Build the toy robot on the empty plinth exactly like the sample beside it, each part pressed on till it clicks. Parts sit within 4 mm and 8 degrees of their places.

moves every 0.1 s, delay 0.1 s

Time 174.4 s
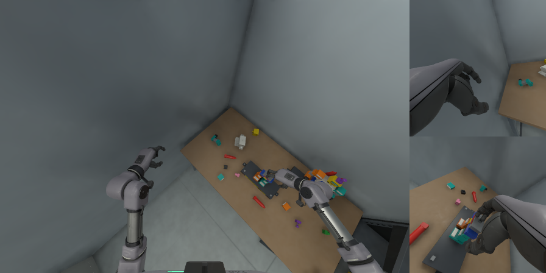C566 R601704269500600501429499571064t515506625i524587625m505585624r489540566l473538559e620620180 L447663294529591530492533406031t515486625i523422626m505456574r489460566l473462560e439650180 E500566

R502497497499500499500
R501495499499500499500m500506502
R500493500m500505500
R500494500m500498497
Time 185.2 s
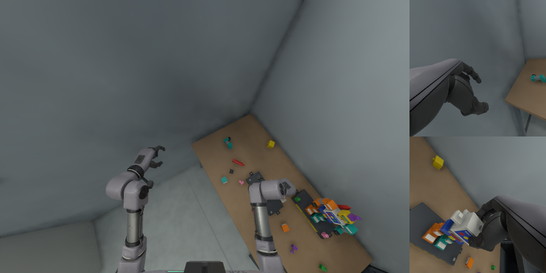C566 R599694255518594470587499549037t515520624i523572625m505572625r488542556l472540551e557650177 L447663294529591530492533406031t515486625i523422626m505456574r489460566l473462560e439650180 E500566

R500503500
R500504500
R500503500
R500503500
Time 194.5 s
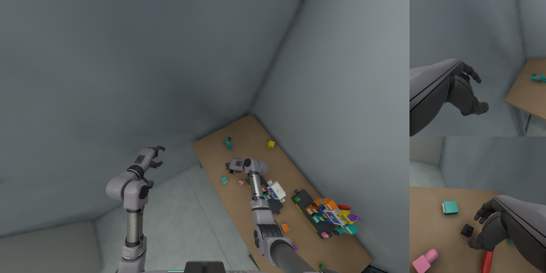C566 R547737289500600500408500538041t515519624i523575625m505575625r489540566l473538560e559653213 L447663294529591530492533406031t515486625i523422626m505456574r489460566l473462560e439650180 E500566

R500511499t500505500i500495500m500495500
R500504500t500504500i500495500m500495500
Rt500504500i500495500m500495500
Rt500504500i500495500m500495500
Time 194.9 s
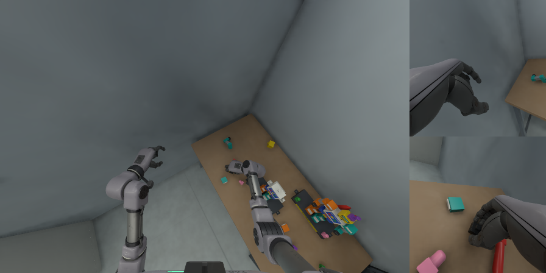C566 R547741288500600500408500538029t516524624i522568625m505568625r489540566l473538560e559652214 L447663294529591530492533406031t515486625i523422626m505456574r489460566l473462560e439650180 E500566

Rt499505500i500495500m500495500
Rt499500500i500497500m500494500
Rt500506499i500498499m500498499r500500499l500500499
R500499499t501512497i500496499m500497498r500500497l500500497
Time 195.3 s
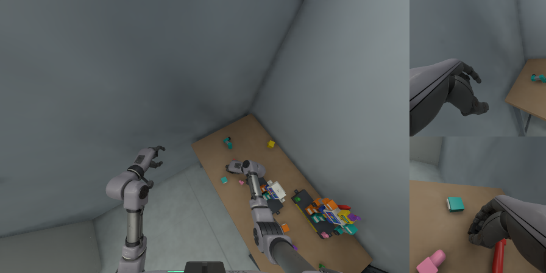C566 R547741288500600500408500538025t515525625i522565626m505564626r489540566l473538560e559653214 L447663294529591530492533406031t515486625i523422626m505456574r489460566l473462560e439650180 E500566

R501489499t502517495i500494498m500495497
R502476499500499500500r500500497l500500497
R509464494500495500500t501515496i499491498m500492497r500500497l500500498
R517457489500491500500t501514497r500500497l500500498
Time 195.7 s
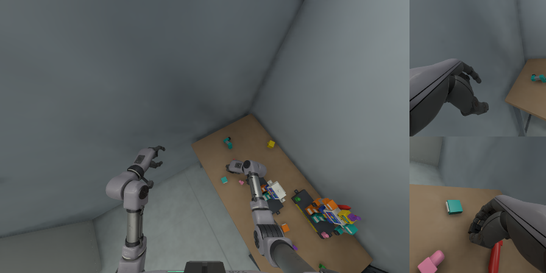C566 R548735288500600500407500537022t515528624i522566625m505565625r489540563l473538556e561653209 L447663294529591530492533406031t515486625i523422626m505456574r489460566l473462560e439650180 E500566

R525454484500488500500r500500497l500500498
R529455481500486500500
R531458479499484500500t502515496r500501497l500501498
R532459479499483500500
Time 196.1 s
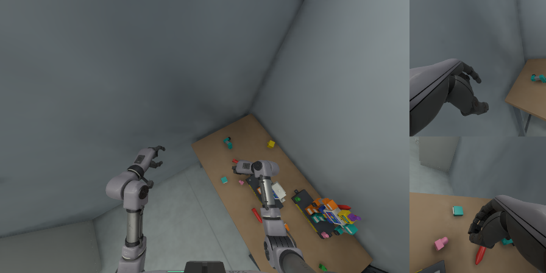C566 R556718282500600501403500523022t515527624i522565626m505564625r489540560l473538554e569652202 L447663294529591529492533406031t515486625i523422626m505456574r489460566l473462560e439650180 E500566

R532461479499483500500
R534461477499483500500r500501498l500501498
R535463477499483501500
R537465476499482501500
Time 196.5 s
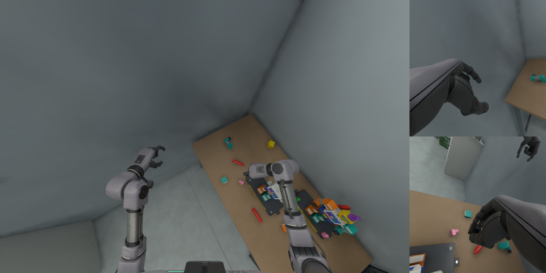C566 R570702273501600501400501499022t515527624i522565626m505564625r488541557l473539552e589647197 L447663294529591529492533406031t515486625i523422626m505456574r489460566l473462560e439650180 E500566

R539466475499480500500
R540469474499480500500
R540474473499479501500
R539480474499480501500
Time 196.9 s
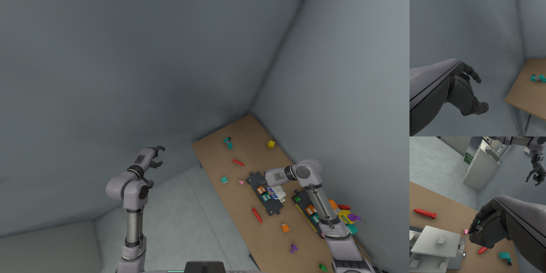C566 R587686261501600500405501469022t515527624i522565626m505564625r488542556l472540551e620624193 L447663294529591529492533406031t515486625i523422626m505456574r489460566l473462560e439650180 E500566

R529494481500485501500
R518508488500491500500
R506514494
R502511498
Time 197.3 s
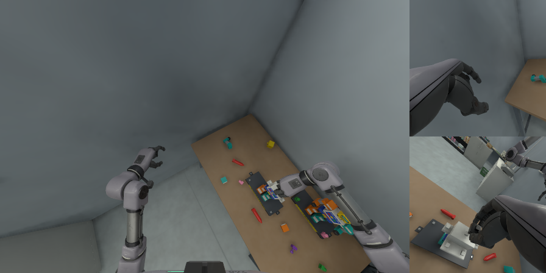C566 R598685254500600500413500451022t515527624i522565626m505564625r488542556l472540551e626616192 L447663294529591529492533406031t515486625i523422626m505456574r489460566l473462560e439650180 E500566

R501506500
hold
hold
hold
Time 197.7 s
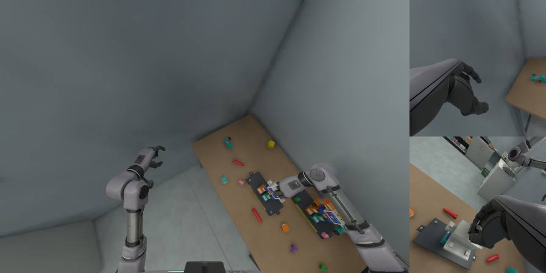C566 R598687254500600500413500451022t515527624i522565626m505564625r488542556l472540551e625618192 L447663294529591530492533406031t515486625i523422626m505456574r489460566l473462560e439650180 E500566

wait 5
R501502502496502501500
R501503504494504502500
R500504504496504501500
R501503501498502500500
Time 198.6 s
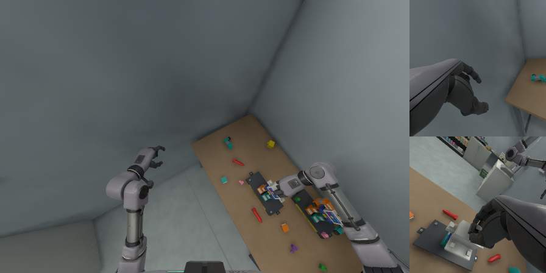C566 R598688255498600495411496455022t515527624i522565626m505564625r488542556l472540551e622622194 L447663294529591530492533406031t515486625i523422626m505456574r489460566l473462560e439650180 E500566

R501503499
R500503500
R500504500
R500504500
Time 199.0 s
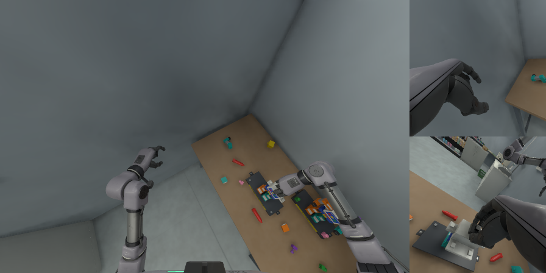C566 R598690255498600494410496456022t515527624i522565626m505564625r488542556l472540551e621623194 L447663294529591530492533406031t515486625i523422626m505456574r489460566l473462560e439650180 E500566

R500503500
hold
R500501500
hold
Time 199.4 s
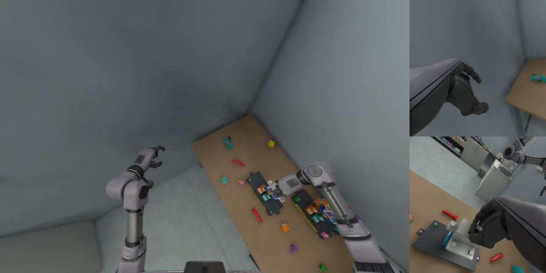C566 R598691255498600494410496456022t515527624i522565626m505564625r488542556l472540551e620624194 L447663294529591530492533406031t515486625i523422626m505456574r489460566l473462560e439650180 E500566

Rt503515496m500493498r500501500l500501500
hold
hold
Rt501508499i500496499m500497499
Rt499500500i500499500m500500499r500499500l500499500
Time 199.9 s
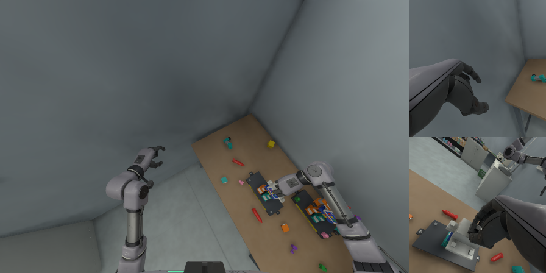C566 R598691255498600494410496456022t516527624i522565626m505564626r488543556l472540551e620624194 L447663294529591530492533406031t515486625i523422626m505456574r489460566l473462560e439650180 E500566

Rt499500500i500501500m500501500
Rt500500499m500501500
Rt500500499i500501500m500501500
Rt500499500i500501500m500501500
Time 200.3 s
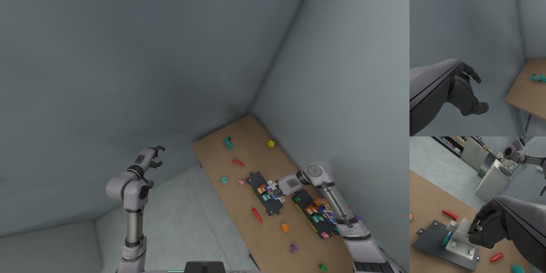C566 R598691255498600494410496456026t515525624i522566626m505566626r488542556l472540551e620624194 L447663294529591530492533406031t515486625i523422626m505456574r489460566l473462560e439650180 E500566

Rt500495500i501505500m500505500
Rt500495500i501506499m500506499r500499505l500499504
Rt500497500m500505500r500498506l501498505
Rt499500500i500502500m500502500r500498506l500498505
